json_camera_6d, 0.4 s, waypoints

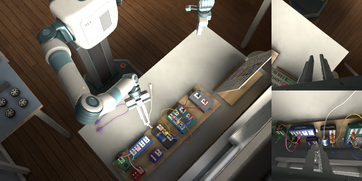R 57 169 1476, 34 85 40, 91 -41 10, 12. L 376 -355 1616, 7 39 92, 4 -92 39, 21. Base. Camera 1589, -7 -38 -92
{"right": {"position": [0.057, 0.169, 1.476], "rotation": [-0.248, -0.332, 0.910, 0.908, -0.408, 0.098], "gripper": 0.012}, "left": {"position": [0.376, -0.355, 1.616], "rotation": [-0.997, -0.007, 0.081, 0.038, -0.922, 0.385], "gripper": 0.021}, "base": [0.000, 0.000, 0.000]}

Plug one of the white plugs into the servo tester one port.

{"right": {"position": [0.056, 0.258, 1.511], "rotation": [-0.271, -0.285, 0.919, 0.883, -0.454, 0.119], "gripper": 0.000}, "left": {"position": [0.376, -0.356, 1.616], "rotation": [-0.997, -0.007, 0.081, 0.038, -0.922, 0.385], "gripper": 0.021}, "base": [0.000, 0.000, 0.000]}
